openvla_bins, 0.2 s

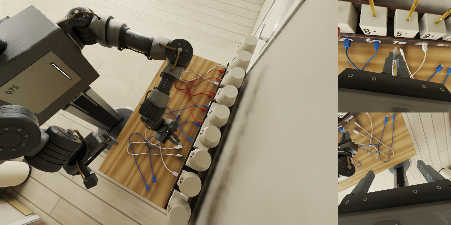R -229 146 510, 4 34 94, -67 71 -23, 110. L 37 146 762, 55 62 56, -60 76 -25, 11. Camera 1728, -4 -34 -94

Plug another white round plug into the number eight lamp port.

128 128 128 128 128 128 255 155 114 141 127 120 105 0
